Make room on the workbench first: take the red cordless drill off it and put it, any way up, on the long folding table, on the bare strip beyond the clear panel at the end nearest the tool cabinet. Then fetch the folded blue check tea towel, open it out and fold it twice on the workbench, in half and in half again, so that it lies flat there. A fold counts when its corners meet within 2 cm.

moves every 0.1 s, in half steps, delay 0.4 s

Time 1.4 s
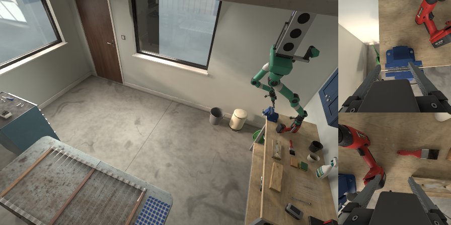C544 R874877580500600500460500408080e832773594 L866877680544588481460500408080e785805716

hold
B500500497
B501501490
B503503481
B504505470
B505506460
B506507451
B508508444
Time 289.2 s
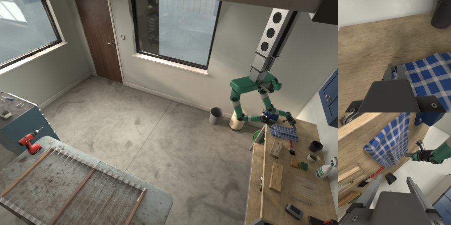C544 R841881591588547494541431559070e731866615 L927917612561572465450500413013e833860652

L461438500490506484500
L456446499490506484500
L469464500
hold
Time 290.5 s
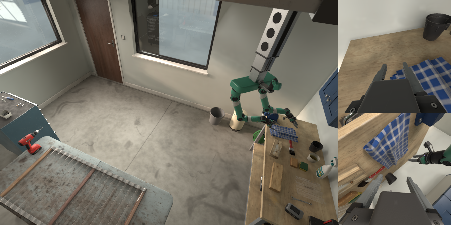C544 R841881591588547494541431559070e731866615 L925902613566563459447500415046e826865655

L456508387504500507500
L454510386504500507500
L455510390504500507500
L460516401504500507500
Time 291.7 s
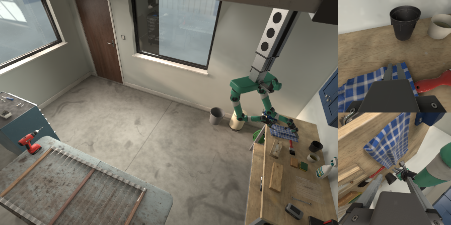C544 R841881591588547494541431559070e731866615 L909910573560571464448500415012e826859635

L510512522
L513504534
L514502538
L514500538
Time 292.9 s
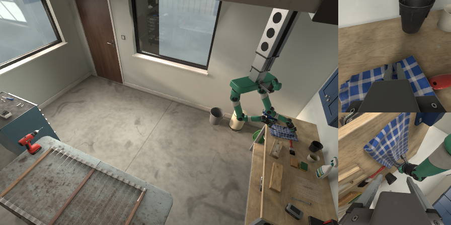C544 R841881591588547494541431559070e731866615 L913917583560572464448500415012e827859639

L512502538
L512500538
L512500540
L512500538
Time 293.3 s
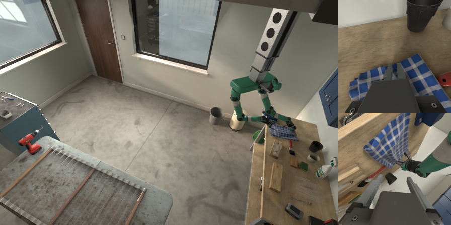C544 R841881591588547494541431559070e731866615 L915917589560571464448500415012e827861642

L512500538
L510500539
L511500541
L510500539
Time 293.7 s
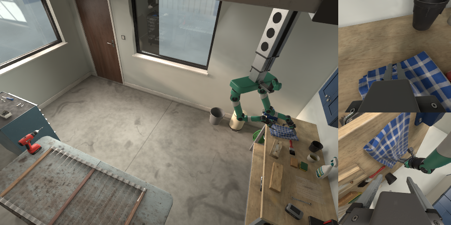C544 R841881591588547494541431559070e731866615 L917917596560572464448500415012e827862646

L512500538
L511500536
L511498536
L509484529
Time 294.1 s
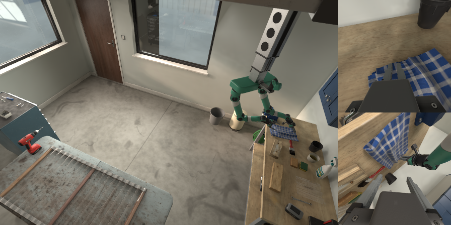C544 R841881591588547494541431559070e731866615 L919917602560572464448500415012e827863649

L507466521499500496534
L510448514496500493500
L512438513493500487500
L516438514490500486500
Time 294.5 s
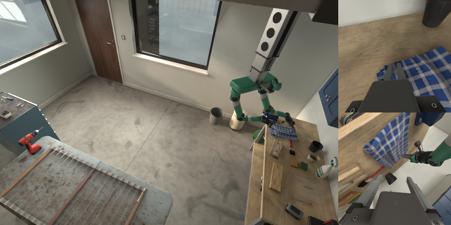C544 R841881591588547494541431559070e731866615 L921916608560572464448500415012e827863651

L516444514492500486500
L513462509493500489500
hold
hold
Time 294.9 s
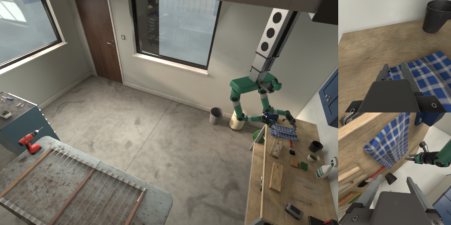C544 R841881591588547494541431559070e731866615 L922908611563568462448500415043e826864653

hold
hold
L492504484501498502506
L485508467503494503500
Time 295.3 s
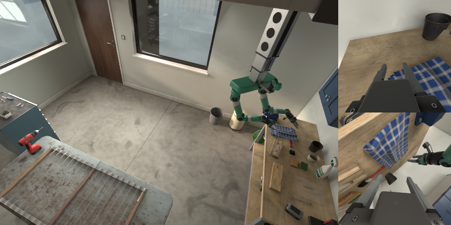C544 R841881591588547494541431559070e731866615 L924902612566563459448500415046e825865655

L473514443504490507500
L464518427504486509500
L459520414505482511500
L456522408505482511500
L459522414505484511500
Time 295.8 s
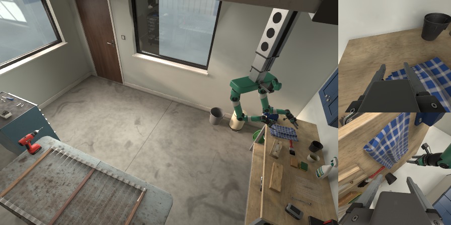C544 R841881591588547494541431559070e731866615 L922903608566564462450500413052e824865653

L464524427504486509500
L477530450504490507500
L486536471
L493540487
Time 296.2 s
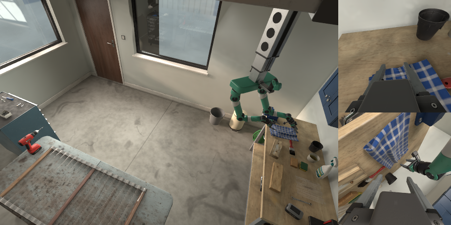C544 R841881591588547494541431559070e731866615 L916906595566569469458500409052e824864647

L497538495
L498528499
hold
hold
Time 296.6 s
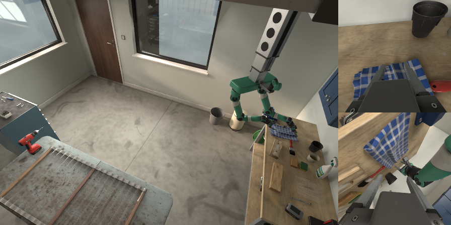C544 R841881591588547494541431559070e731866615 L913911587565572474463500407052e824861640

hold
hold
hold
L500504500
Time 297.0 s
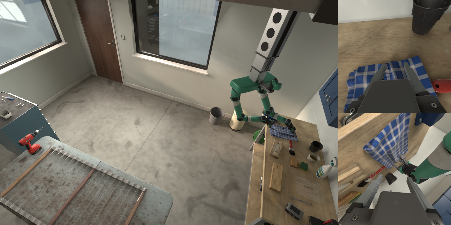C544 R841881591588547494541431559070e731866615 L912916587565572474463500407052e824861639

L502506499
L502510499
L502510499
L500510500500498500500
L500510500
hold
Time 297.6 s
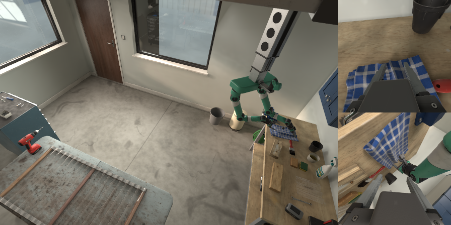C544 R841881591588547494541431559070e731866615 L912917587564572474463500407052e825861639

hold
L498500501
hold
hold
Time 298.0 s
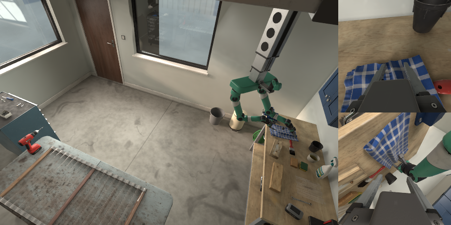C544 R841881591588547494541431559070e731866615 L913918587565572475463500407052e825860638

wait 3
L501502502
L501502504500500500505
hold
L501502504500500500510
L501502504
L501502504500500500504
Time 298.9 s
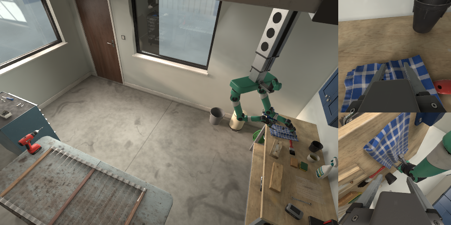C544 R841881591588547494541431559070e731866615 L912918587565572475463500407052e825860638

L502502506
L502502506500500500505
hold
L501502504500500500505
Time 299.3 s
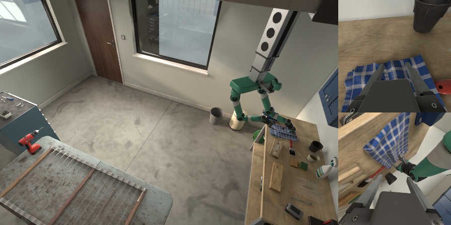C544 R841881591588547494541431559070e731866615 L913918587565572475463500407065e825861639

L501502504
L501502504501500502505
hold
hold
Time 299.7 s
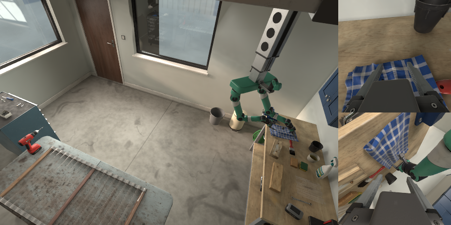C544 R841881591588547494541431559070e731866615 L913918588565572474463500407075e825861639

hold
hold
hold
L501484502
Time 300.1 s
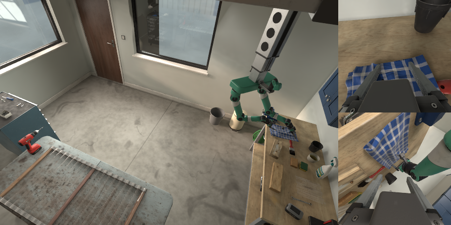C544 R841881591588547494541431559070e731866615 L913918588565572474463500407080e825861639

L502468508499502498490
L510454524499506496490
L519448543498508492473
L529446563495512489500
L533448572495514487500
L532454568495514487500
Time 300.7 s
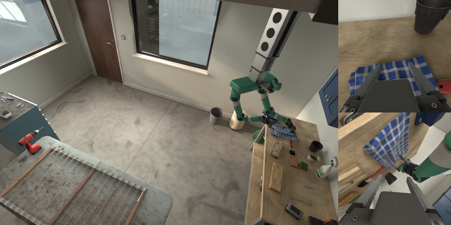C544 R841881591588547494541431559070e731866615 L913915589565572474463500407071e825861640

L527462557497512488500
L517476535
L509488518
hold
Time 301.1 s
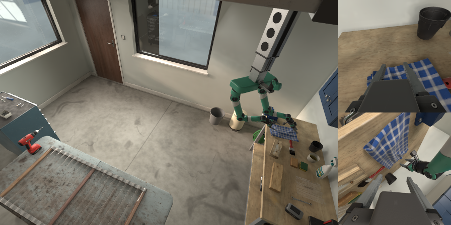C544 R841881591588547494541431559070e731866615 L918906599567567468457500410050e823864646

hold
hold
L482506492498496501514
L463512483498494499500
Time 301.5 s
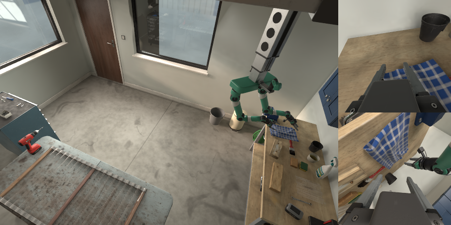C544 R841881591588547494541431559070e731866615 L920902605568564465453501412050e823865651

L434520470498492499500
L418524461498490499500
L408526456498488499500
L410528457498486499500
L427532467500490500500
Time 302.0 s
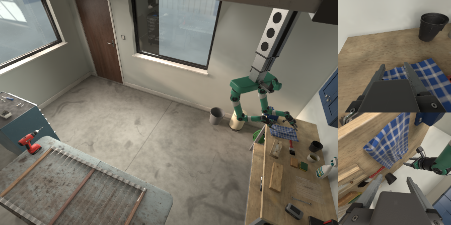C544 R841881591588547494541431559070e731866615 L916904602569564466455500411064e819867651

L447538479501492504500
L468542490502496508500
L483542496503498510500
L491532498
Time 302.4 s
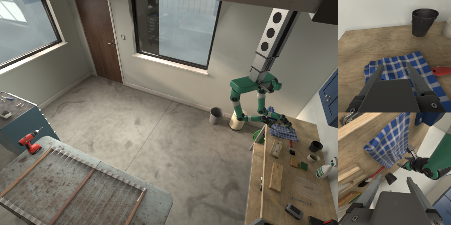C544 R841881591588547494541431559070e731866615 L903908596571563470461500408064e811870651

hold
hold
L500500500
hold
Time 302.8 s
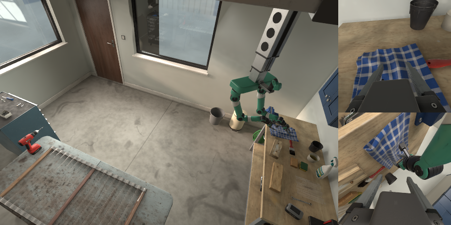C544 R841881591588547494541431559070e731866615 L897914594570566472464499407064e807871651

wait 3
L500504500
L500506500502500499500
L500510500
L500510500502502499500
L501510502
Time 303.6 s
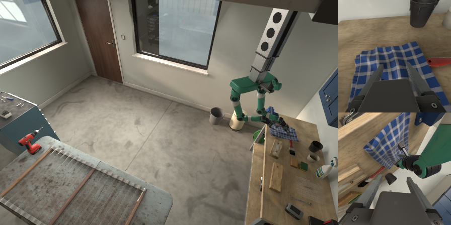C544 R841881591588547494541431559070e731866615 L897916594569567472463499407064e808871650

L501510502
hold
hold
hold
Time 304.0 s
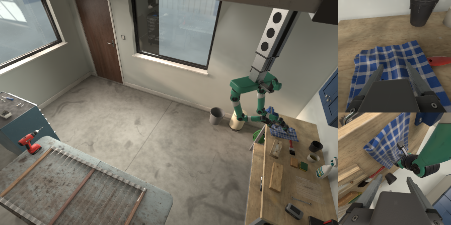C544 R841881591588547494541431559070e731866615 L897917594569567473463500407064e808871650

L501504502
L501504504500500500504
L502504506
L502504506501500502505
L502504506
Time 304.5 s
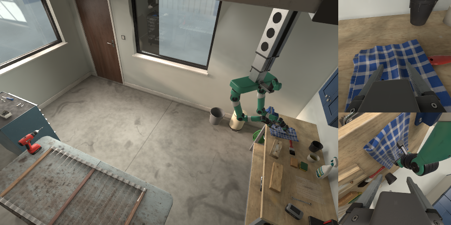C544 R841881591588547494541431559070e731866615 L897918595569567472463500407064e808871650

L502504506502500501504
L502504508
L502504508502500499505
hold
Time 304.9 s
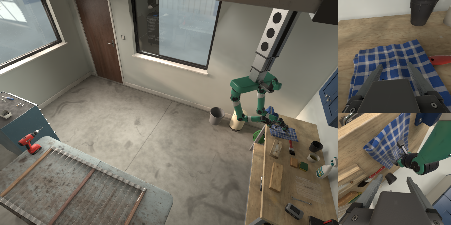C544 R841881591588547494541431559070e731866615 L897918595569567472463500407072e808871651

hold
hold
hold
hold
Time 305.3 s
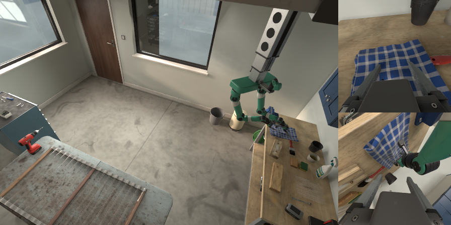C544 R841881591588547494541431559070e731866615 L898918596569567472462500407080e808871651

hold
L501488504500498500500
L503474503499498498490
L516462506497498497490
L532460510499498496468
L554462519
L571466527
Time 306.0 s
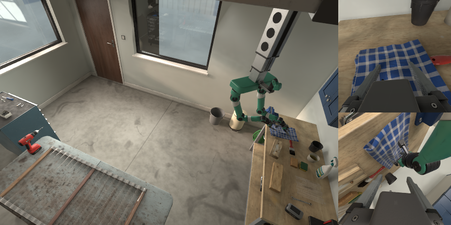C544 R841881591588547494541431559070e731866615 L898917596569567472463500407080e808871651

L583468532501500502500
L585470532
L573476527
L557482520
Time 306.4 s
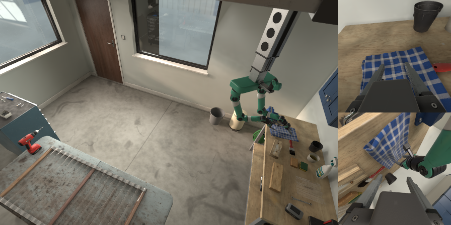C544 R841881591588547494541431559070e731866615 L905910599571565473463500407048e811870650

L535488514
hold
hold
hold
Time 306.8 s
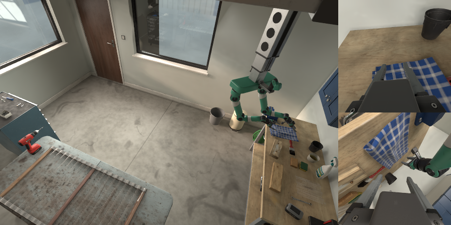C544 R841881591588547494541431559070e731866615 L916906603570566472463500407048e819867649

hold
L504504515501496502474
L509508533501494502500
L517512558501490504500
L521516575501486504500
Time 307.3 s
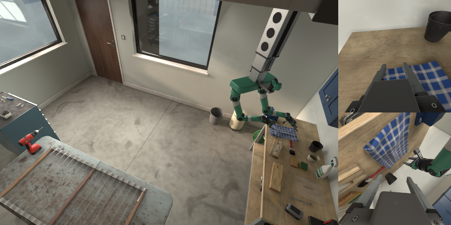C544 R841881591588547494541431559070e731866615 L919905604570566472463500407048e822865649

L523518583502484506500
L523518583502484506500
L520514571503486505500
L516510556503490503500
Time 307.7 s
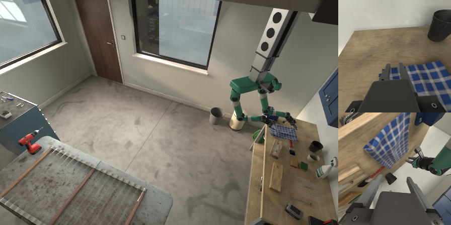C544 R841881591588547494541431559070e731866615 L921906610570567475467500406022e823866651

L510506532
hold
L502502506500498500500
hold
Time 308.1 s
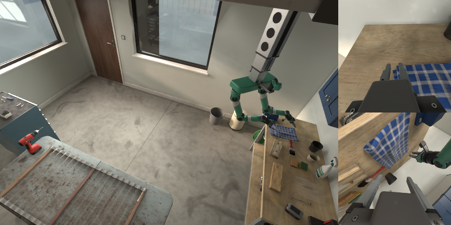C544 R841881591588547494541431559070e731866615 L925909623570569482475500403022e824865654

hold
L500500500
L496506499
L491516498501500504500
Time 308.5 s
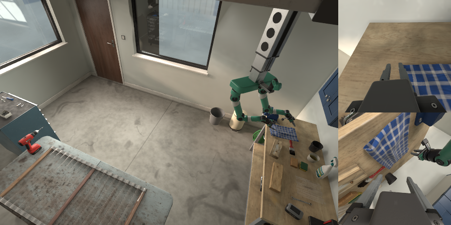C544 R841881591588547494541431559070e731866615 L926910626570570483476500403022e825865654

L485526498
L487530497502502506500
L489528499
L494526500
L498520501
